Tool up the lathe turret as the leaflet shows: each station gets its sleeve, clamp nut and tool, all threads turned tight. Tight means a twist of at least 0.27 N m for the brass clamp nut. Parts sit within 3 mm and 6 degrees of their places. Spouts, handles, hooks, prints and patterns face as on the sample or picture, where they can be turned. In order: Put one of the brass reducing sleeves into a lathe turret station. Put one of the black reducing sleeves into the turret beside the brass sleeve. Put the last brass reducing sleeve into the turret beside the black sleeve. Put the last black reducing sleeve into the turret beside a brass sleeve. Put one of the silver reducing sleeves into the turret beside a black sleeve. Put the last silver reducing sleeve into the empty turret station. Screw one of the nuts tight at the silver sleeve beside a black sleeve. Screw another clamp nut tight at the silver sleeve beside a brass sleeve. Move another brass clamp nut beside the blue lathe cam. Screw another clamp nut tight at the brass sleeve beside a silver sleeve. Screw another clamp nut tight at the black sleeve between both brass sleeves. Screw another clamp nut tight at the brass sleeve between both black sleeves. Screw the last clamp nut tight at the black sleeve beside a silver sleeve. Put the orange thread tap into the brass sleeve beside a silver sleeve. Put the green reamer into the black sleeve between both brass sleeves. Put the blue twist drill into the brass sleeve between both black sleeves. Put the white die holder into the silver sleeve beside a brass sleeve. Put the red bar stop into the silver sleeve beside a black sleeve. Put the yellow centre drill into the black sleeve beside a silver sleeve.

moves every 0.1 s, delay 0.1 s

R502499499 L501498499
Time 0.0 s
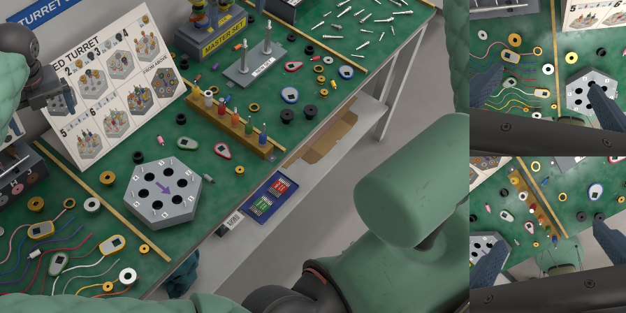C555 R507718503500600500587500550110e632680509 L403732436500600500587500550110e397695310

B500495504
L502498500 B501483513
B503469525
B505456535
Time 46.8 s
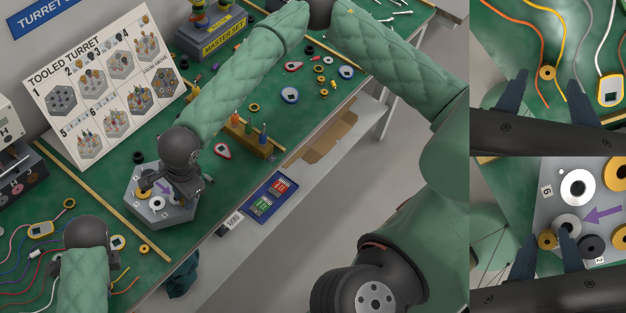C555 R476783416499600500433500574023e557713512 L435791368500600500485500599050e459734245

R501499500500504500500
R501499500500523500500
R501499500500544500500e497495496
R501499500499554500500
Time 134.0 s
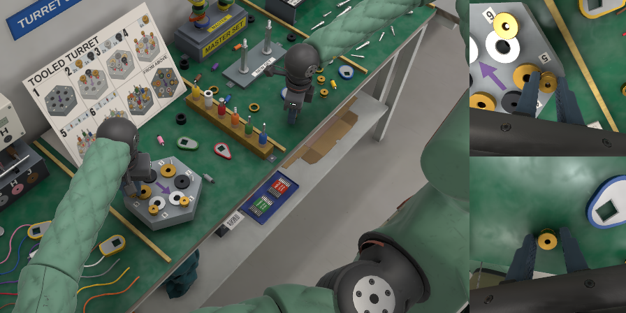C555 R548798496500600500526500597029e658711549 L444783422500600500400500494021e431713298

hold
R500496499 L501497499500500500500
R500485499500499500500 L501487499500496500500
R498471498500497500500 L499475500500489501500e500492503
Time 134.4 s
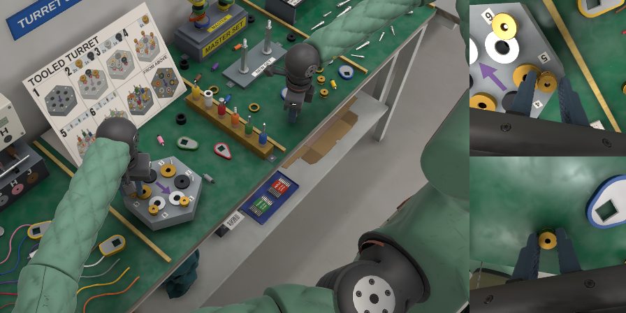C555 R548798496500600500526500597022e657711549 L444783422500600500400500495029e431713297

R487463491500495500500 L493468500500474501500e501487503
R474461484500494500500 L486467500500461500500e501488502
R465463481500494500500 L477470499500455500500e501490502
R463464479500493500500 L471472499500454500500e501491503
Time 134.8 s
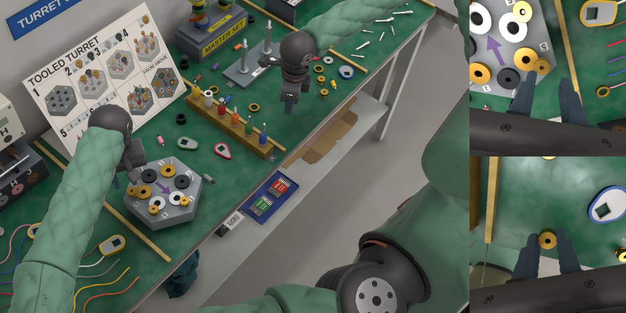C555 R542784492500600500520500598022e651703548 L441771422500600500408500460029e432709296

R462463478500493500500e455480492 L468474499500453500500e500493504
R462465478500493501500e455481491 L468474500500453500500e500493506
R460474476500493501500e451487490 L468476499500453501500e500492507
R457484475500493501500e446494488 L467477499500453501500e499492508
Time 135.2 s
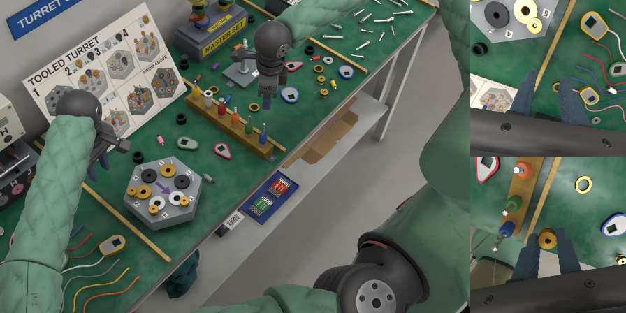C555 R525769483500600500510500600022e633694544 L427761422501600500455500411029e433706296

R455494474500493500500e444500487 L466479500500454500500e499493510
R452500473500493500500e442503484 L465479500500453500500e497494511
R454504474500493501500e444507483 L466481499500455501500e498493512
R453504473500493501500e445508481 L465481499500454501500e498491513
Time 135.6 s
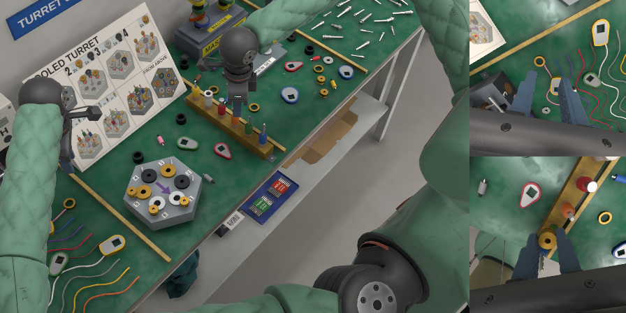C555 R505766472501600500499500600022e610691538 L412752422501600500523500403029e433703297

R453505473500493501500e445510479 L467483499500453501500e498492515
R453506473500493501500e446511477 L468486499500453500500e498493515
R453505474500494501500e448512475 L473492499500453500500e498495515
R453505473500493501500e449513472 L480496500500456501500e497497513
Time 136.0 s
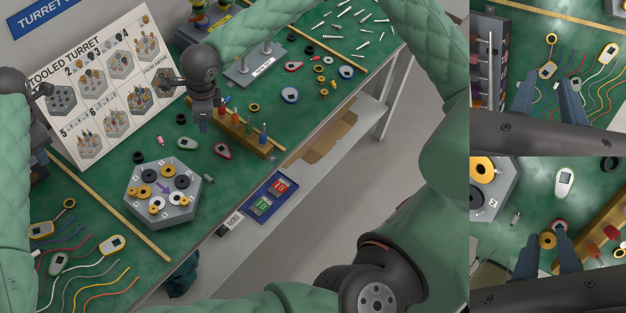C555 R484769461501600500488500599022e588693530 L397746422501600500580500439029e433699300

R454503474500493501500e452512471 L490499500500474501500
R454501474500493501500e452513468 L498498500500491501500
R454501474500493501500e453515466
R457504476500493501500e457517467 L502498500500500500500
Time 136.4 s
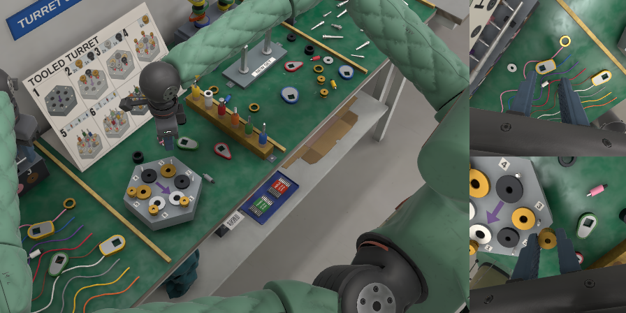C555 R460771448501600500477500597022e563698514 L391745422500600500597500477029e433698302

R468513482500493501500e466520474 L502498500
R481519489500494501500e477520483
R493513497
R499503500500499501500
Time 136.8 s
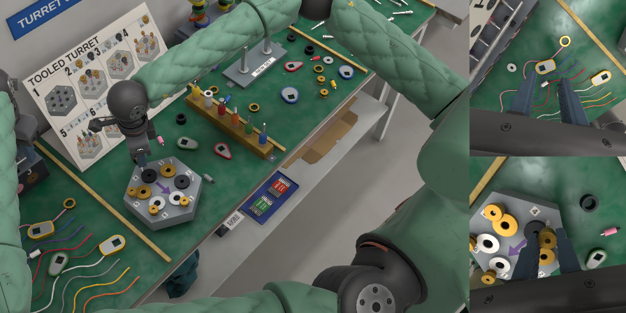C555 R448777441500600500468500595022e555702507 L391745422500600500597500477029e433698302

hold
hold
R502502500500498500500
R503505500500497500500
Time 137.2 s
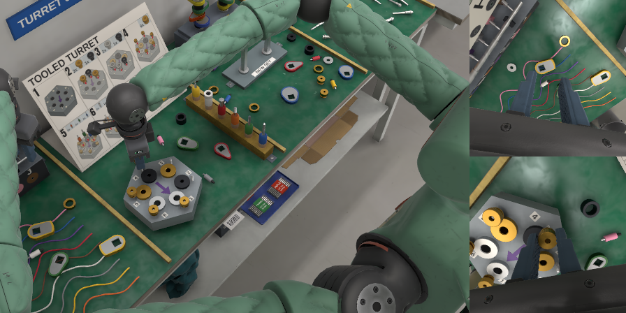C555 R448777441500600500468500595022e555703507 L391745422500600500597500477029e433698302

R502506500500497500500
R501504500500497500500
R501504500500497500500
R502504500500497500500
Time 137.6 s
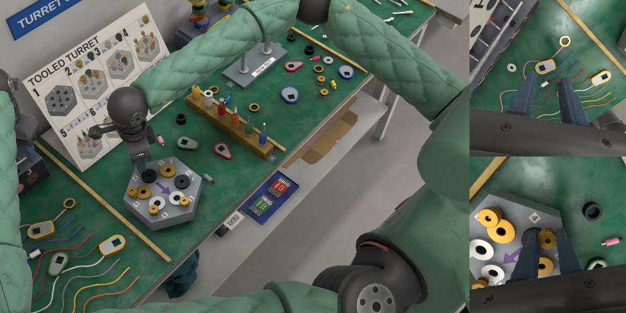C555 R448780441500600500463500593022e554705507 L391745422500600500597500477029e433698302

R501505500500497500500
R501503500500497500500
hold
hold
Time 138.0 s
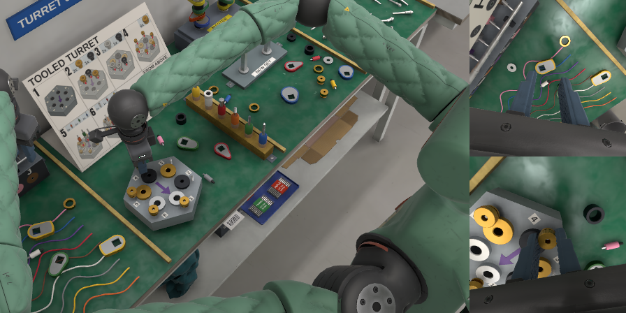C555 R448782441501600500459500591021e554706507 L391745422500600500597500477029e433698302

hold
R501500500500523501500
R501500500500546501500
R501500500500556500500e495493493
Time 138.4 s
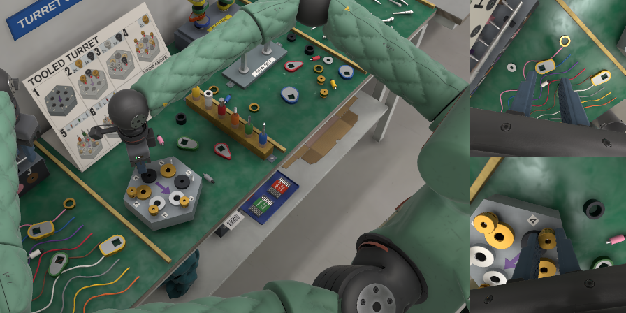C555 R448782441500600500480500598021e554705507 L391745422500600500597500477029e433698302

R501500500500557500500
R501500499500557500500
R501500499500556500500e495494492
R501500499500557500500
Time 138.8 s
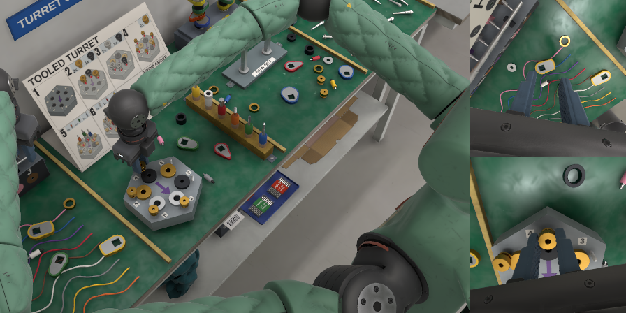C555 R448782441500600500560500580021e554700505 L391745422500600500597500477029e433698302

R501500499500556500500e495491491
R501500499500555500500
R501500499500556500500
R501500499500557500500e494489488
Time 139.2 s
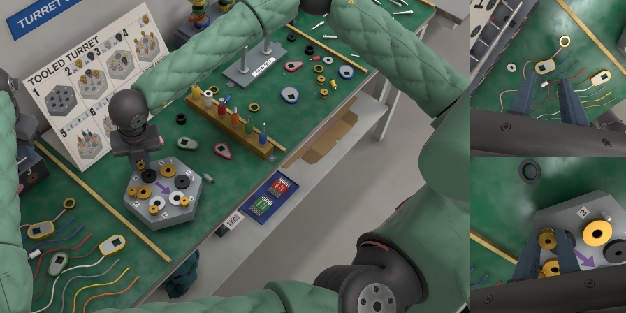C555 R448782441500600500599500510021e554694503 L391745422500600500597500477029e433698302

R501500499500556500500
R501500499500556500500
R501500499500557500500e493489486
R501500499500555500500
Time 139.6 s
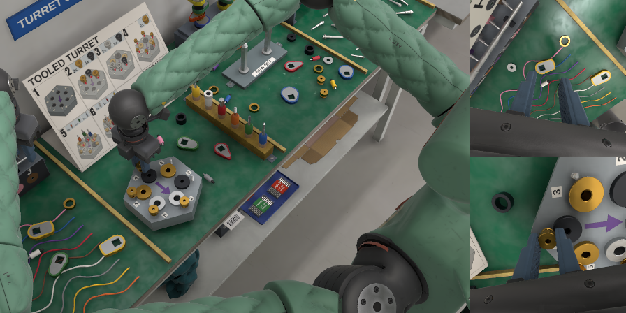C555 R448782441500600500567500426021e554684498 L391745422500600500597500477029e433698302

R501500499500556500500e492486482
R501500499500556500500
R501500499500557500500
R501500499500556500500e492486479
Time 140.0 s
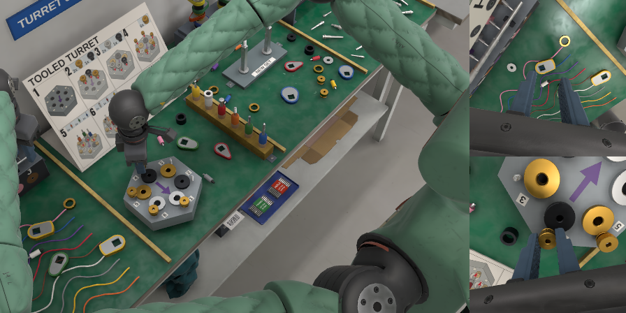C555 R448782441500600500490500400021e553675491 L391745421500600500597500477029e433698302

R501499499500556500500
R501499499500555500500
R501499500500556500500e491486474
R501499500500557500500
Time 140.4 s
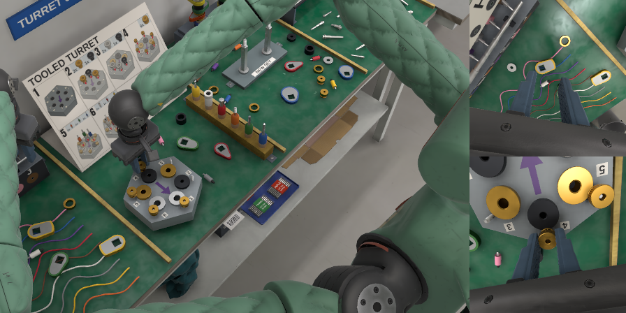C555 R448782441500600500427500432021e552668484 L391745422500600500597500477029e433698302

R501499500500556500500
R501499500500556500500
R501499500500556500500
R501499500500556500500
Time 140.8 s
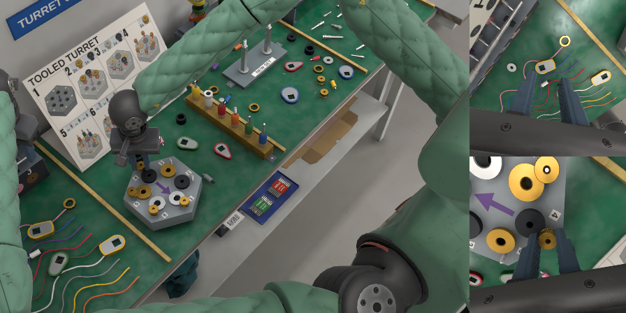C555 R448782441500600500402500519021e551656469 L391745421500600500597500477029e433698302

R501499500500553500500e489491463
R501499500500533500500
R501499500501512500500
hold
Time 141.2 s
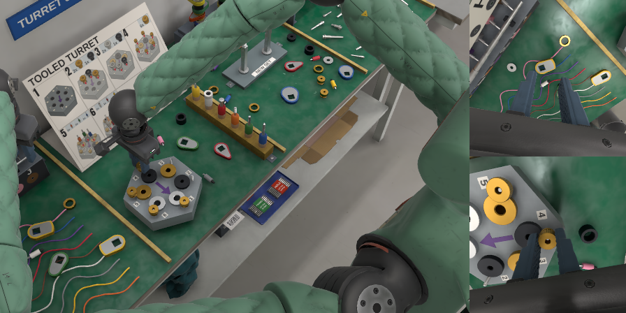C555 R448782441500600500423500564021e550651458 L391745421500600500597500477029e433698302

R501499500500500500500
R501499500500500500510
R501499500500499500508
hold
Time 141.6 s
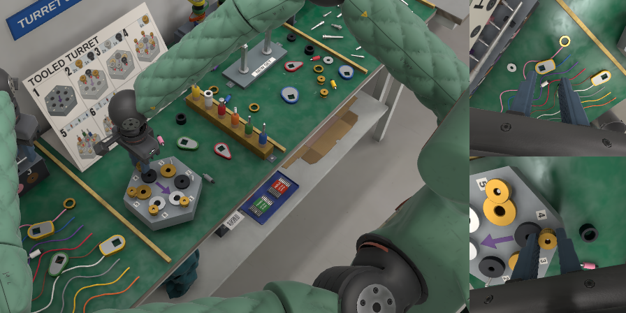C555 R448782441500600500424500564030e550651458 L391745422500600500597500477029e433698302

hold
R502498500500496500500e494512509
R502499499500477500500e498529541
R502499500500456500500e501549570
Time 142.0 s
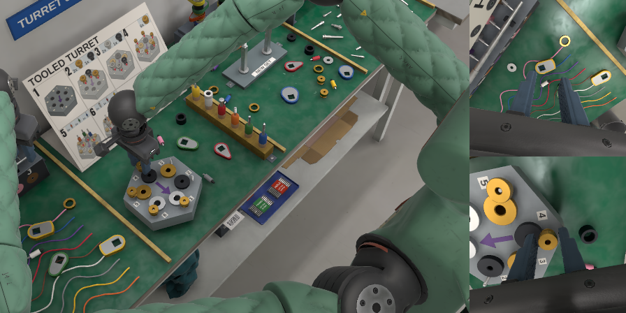C555 R448782441500600500419500559029e550652459 L391745421500600500597500477029e433698302

R501499502500446501500e501551563
R500498502500445501500
R501498498500445500500
R501498498500444500500
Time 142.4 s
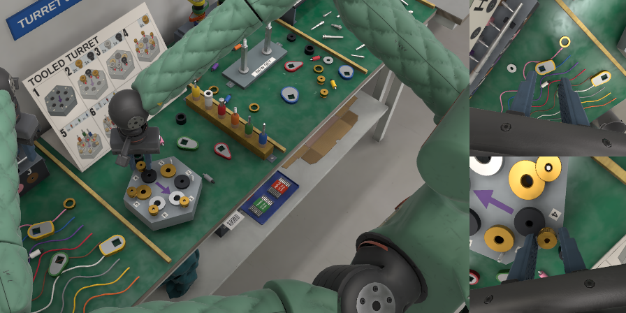C555 R448783441500600500401500484029e552667483 L391745422500600500597500477029e433698302

R502499499500445500500
R502499500500443500500
R501499501500445501500e496528515
R501499500500444501500
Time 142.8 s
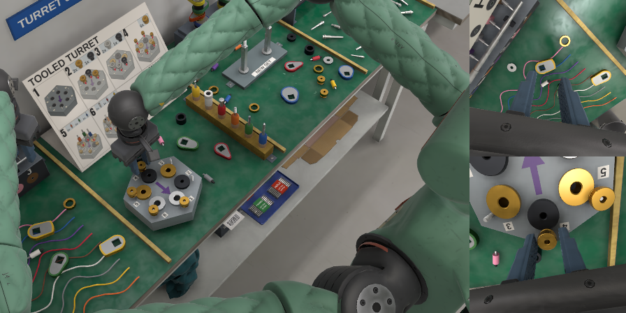C555 R448783441500600500454500411029e553679494 L391745422500600500597500477029e433698302

R501498500500444500500
R502499500500444500500
R501498500500445500500e496525508
R501498500500445500500
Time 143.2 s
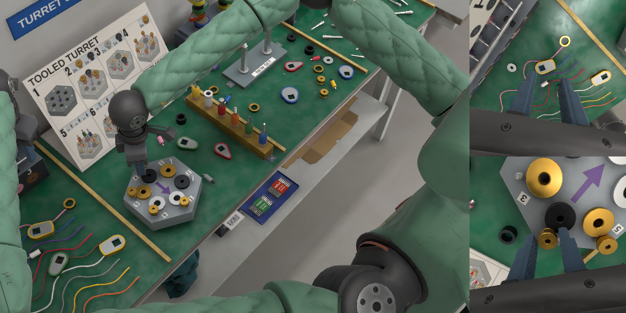C555 R448783441500600500525500403029e554686499 L391745422500600500597500477029e433698302

R501498499500444500500
R502499500500444500500
R502499500500445500500e496522504
R501498499500444500500
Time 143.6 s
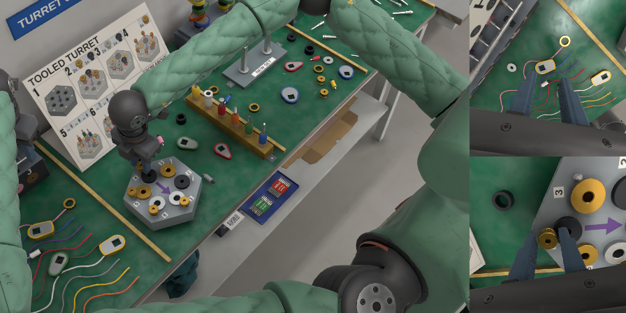C555 R448782441500600500589500453029e554694503 L391745422500600500597500477029e433698302

R501499499500444500500
R501498500500444500500e495521502
R501499501500445500500
R501498500500444500500e496517501
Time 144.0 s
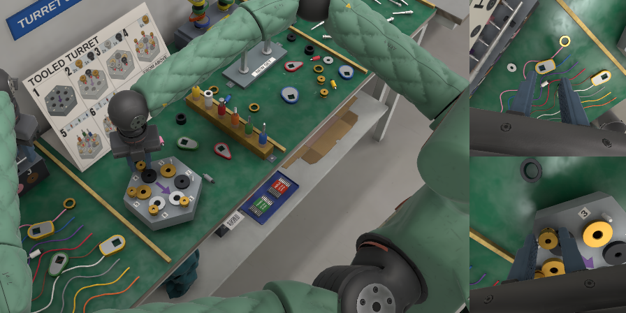C555 R448782441500600500590500544029e554702506 L391745422500600500597500477029e433698302

R502499500500445500500
R502498499500444500500
R501499500500444500500
R501499500500443500500e496515499
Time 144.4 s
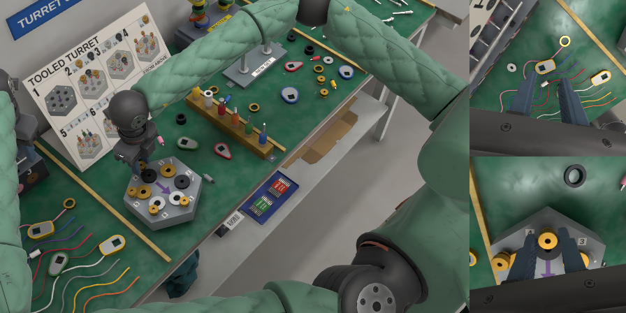C555 R448782441500600500538500592029e554706507 L391745422500600500597500477029e433698302

R501498500500444500500
R501498499500448500500
R501498499500468500500
R502499500500488500500
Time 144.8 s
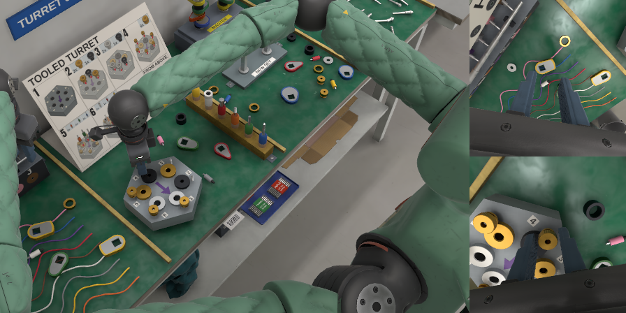C555 R448782441500600500461500592029e554711508 L391745422500600500597500477029e433698302

hold
hold
R501498499500500501471
hold
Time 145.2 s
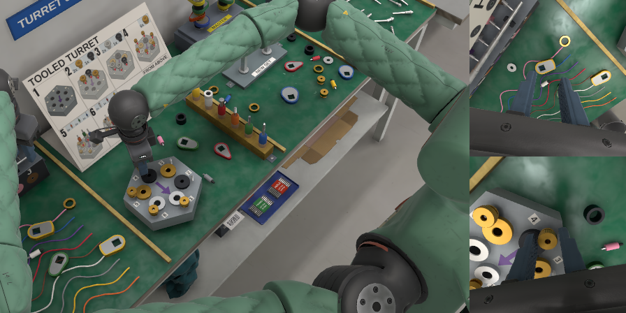C555 R448783441500600500459500591029e554711508 L391745422500600500597500477029e433698302

R501498500500500500500
hold
R501498500500504500500
R501498500500523500500
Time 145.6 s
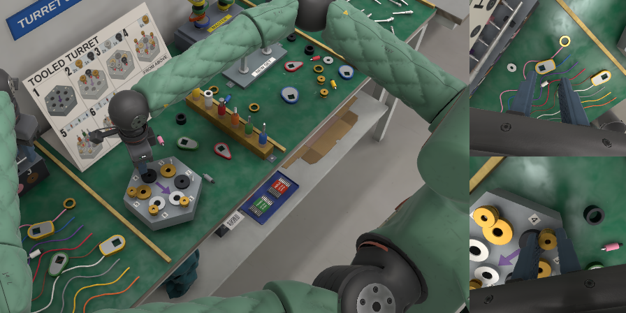C555 R448782441500600500460500592022e554711508 L391745422500600500597500477029e433698302

R501498500500544500500e495496494
R501498500500554500500
R501498499500554500500
R501498499500557500500e496495494
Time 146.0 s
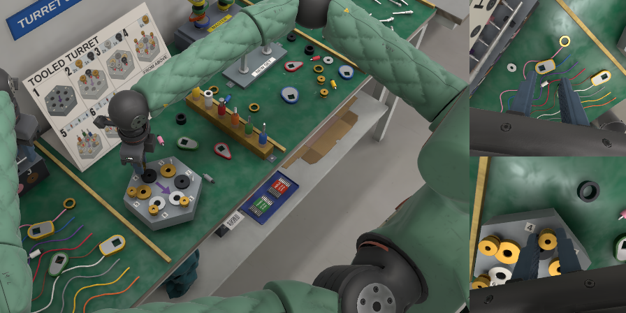C555 R448783441500600500521500598022e554708508 L391745422500600500597500477029e433698302

R501498499500557500500
R501498499500556500500
R501498499500556500500e496493493
R501498499500555500500
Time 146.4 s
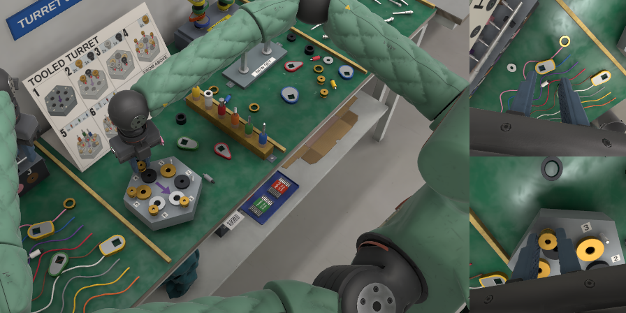C555 R448783441500600500587500549022e554703506 L391745422500600500597500477029e433698302

R501498499500556500500
R501498499500555501500e495492492
R501498499500555501500
R501498499500557500500e495489490
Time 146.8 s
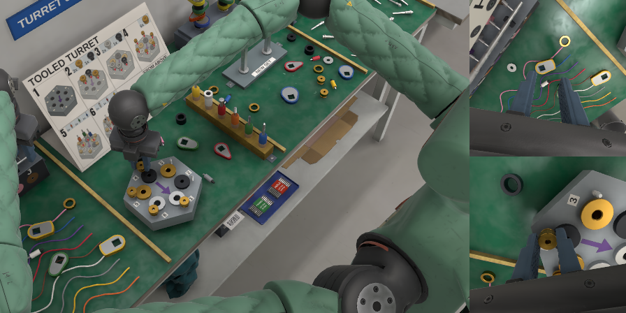C555 R448783441500600500595500469022e554697504 L391745422500600500597500477029e433698302

R501498499500556500500
R501498499500555501500
R501499499500555501500e494489488
R501499499500556500500
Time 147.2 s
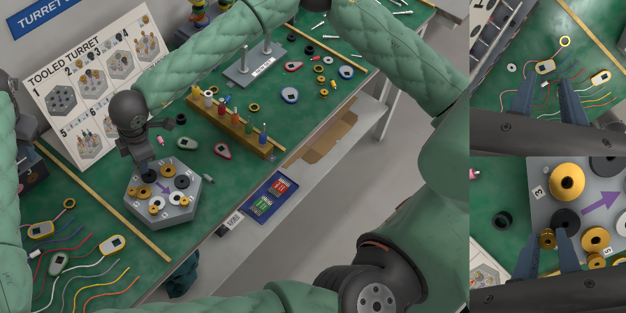C555 R448783441500600500541500409022e554690501 L391745422500600500597500477029e433698302

R500499499500556500500
R500499499500556500500 L501498500
R501499499500555500500e493486483
R501499500500556500500
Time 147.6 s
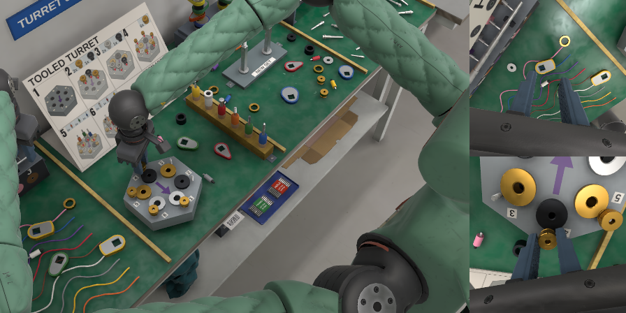C555 R448783441500600500460500408022e553682497 L391745422500600500597500477029e433698302

R501499500500557500500
R501499500501556500500
R501499500501555500500
R501499500500555500500e491485475
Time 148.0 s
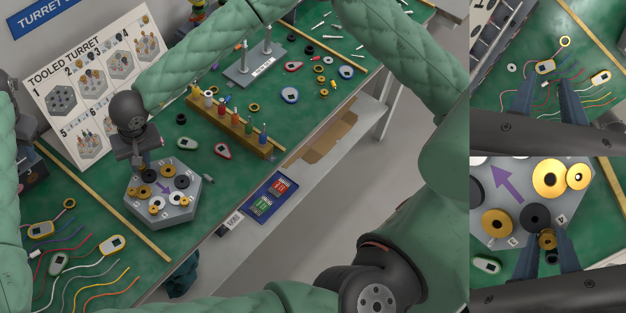C555 R448783441500600500405500468022e553673489 L391745422500600500597500477029e433698302

R501499500500556500500
R501499500500556500500
R501499500500552500500
R501499500501533500500
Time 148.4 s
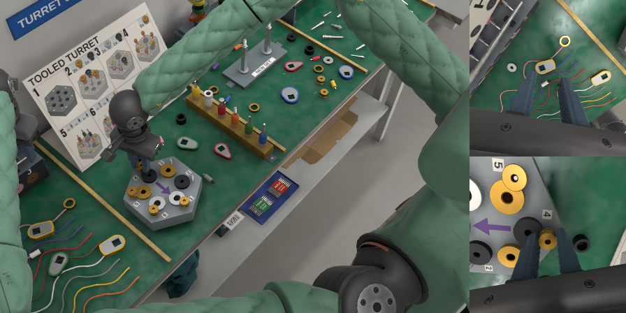C555 R448783441500600499417500556022e552661476 L391745422500600500597500477029e433698302

R501499500501512500500
hold
hold
R501499500500499500510
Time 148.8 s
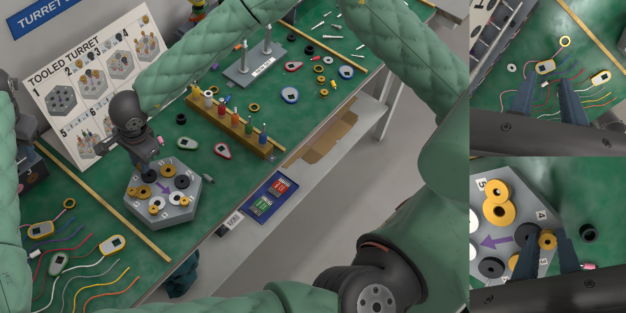C555 R448783441500600500424500565022e551659474 L391745422500600500597500477029e433698302

R501499500500499500507
hold
hold
R502497500500496500500
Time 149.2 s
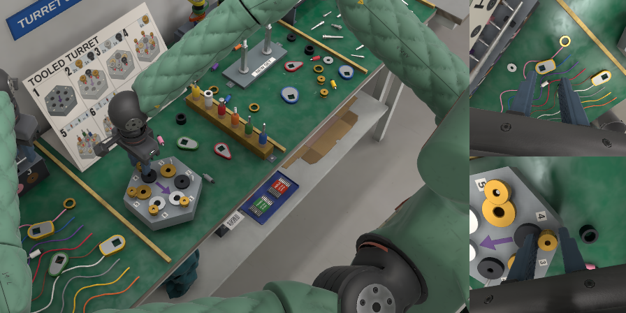C555 R448783441500600500423500564029e551660474 L391745422500600500597500477029e433698302

R502497500500477500500
R501498500500456500500
R501499501500445500500
R501499500500445500500
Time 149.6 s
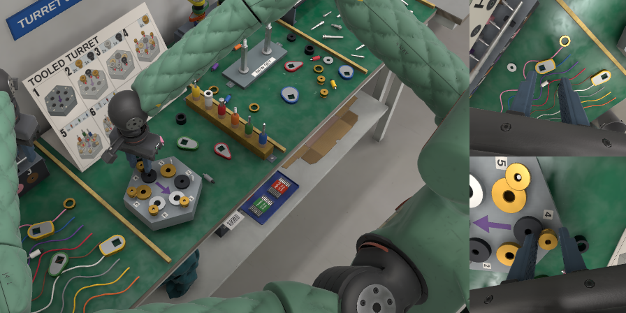C555 R448783441500600500403500525029e552663479 L391745422500600500597500477029e433698302

R502499499500445500500
R502499499500445501500
R501498500500444501500
R501498500500445500500e496529515
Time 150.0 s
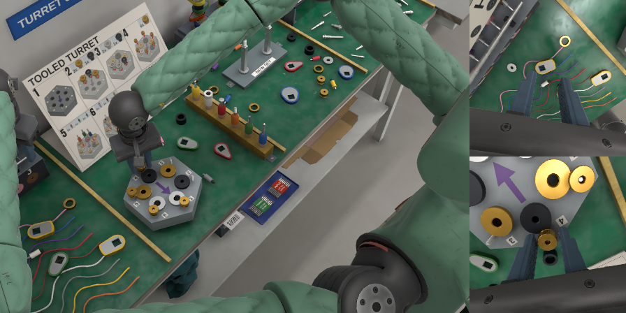C555 R448783441500600500422500437029e553676492 L391745421500600500597500477029e433698302

R501499500500444500500
R501499500500444500500
R502499500500445500500
R502498499500444500500e496526509
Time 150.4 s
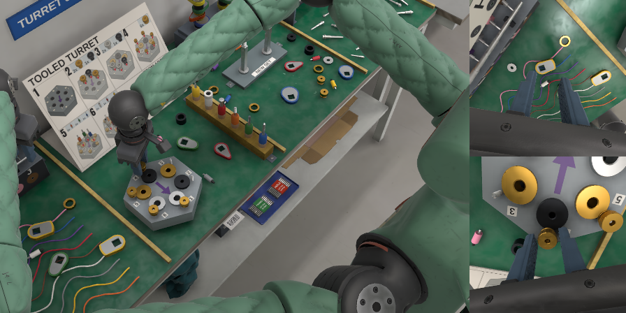C555 R448783441500600500484500401029e554683497 L391745422500600500597500477029e433698302

R501498499500445500500
R501498500500444500500
R501499500500444500500e496524506
R501499500500443500500
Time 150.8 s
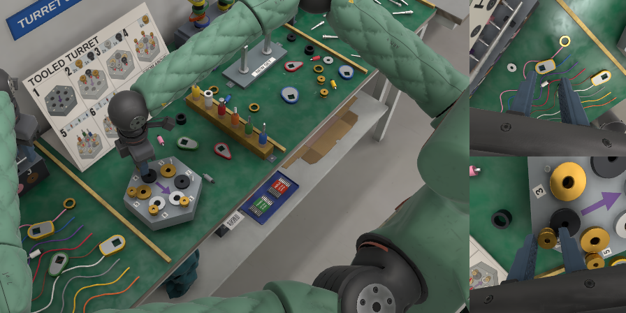C555 R448783441500600500561500421029e554691501 L391745422500600500597500477029e433698302

R501499500500444500500
R502499500500444500500e497520504
R502498500500444500500
R501498500500444500500
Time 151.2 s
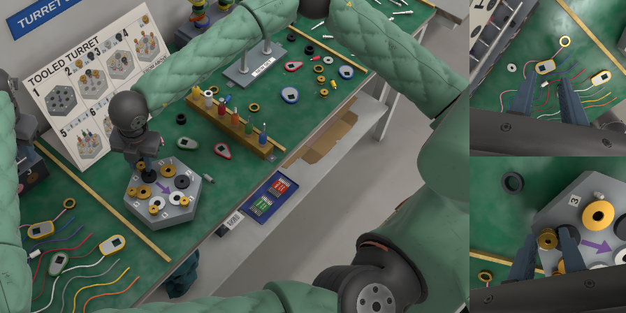C555 R448783441500600500600500494029e554698504 L391745422500600500597500477029e433698302

R501499500500445500500
R501498500500444500500e496518501
R501499500500444500500
R501498499500444500500
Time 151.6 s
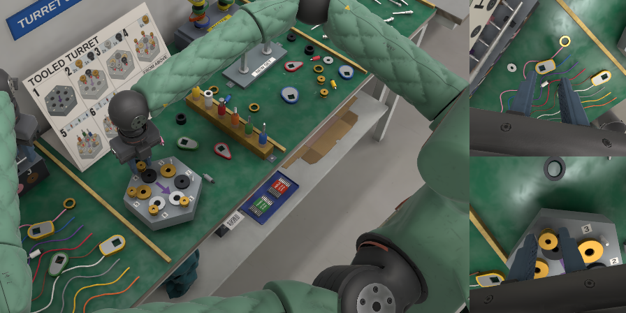C555 R448783441500600500573500569029e554704507 L391745422500600500597500477029e433698302

R502498500500443500500
R502498500500444500500e496514499
R501499500500444500500
R501499499500449500500
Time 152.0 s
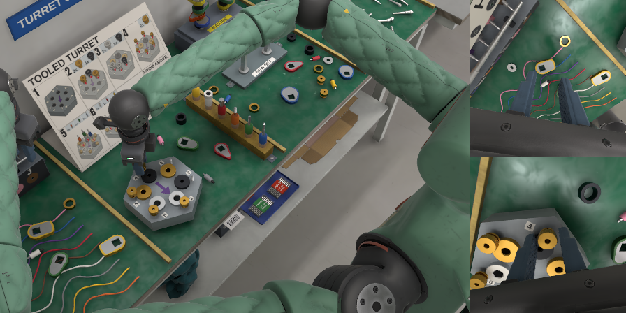C555 R448783441500600500498500600029e554709508 L391745422500600500597500477029e433698302

R501499499500467500500
R501498500500487500500
hold
hold
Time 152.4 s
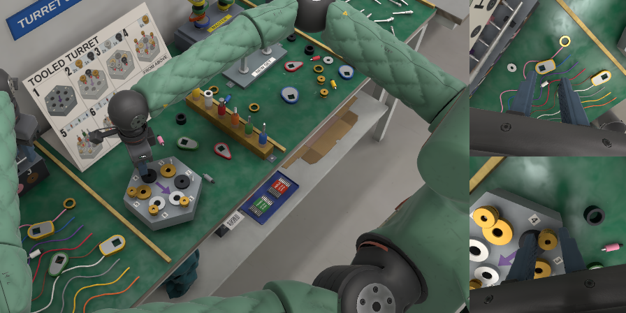C555 R448783441500600500459500591029e554711508 L391745422500600500597500477029e433698302

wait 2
R502499499500501500471
hold
R501498500
hold
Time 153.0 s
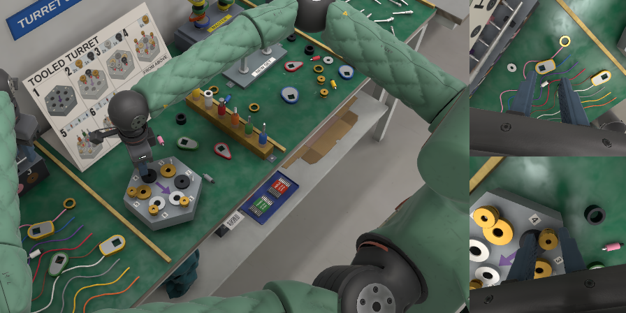C555 R448783441500600500459500591023e554711508 L391745422500600500597500477029e433698302

hold
hold
R501498500500512501500
R501498500500534501500e496496495
R501498500500550500500
